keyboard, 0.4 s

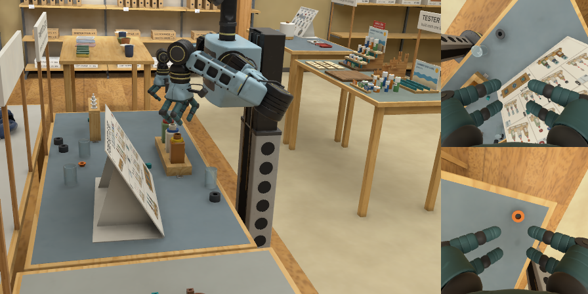R -249 665 2349, 0 100 0, 87 0 49, 34, tips 19 -25 110, 19 25 110, -19 25 110, -19 -25 109. L -101 478 1438, 0 100 0, -48 0 -88, 34, tips 19 25 109, 19 -25 110, -19 -25 110, -19 25 110. Base. Camera 728, 2 35 94, 100 -5 0

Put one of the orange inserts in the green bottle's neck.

R> d6 f33 w1
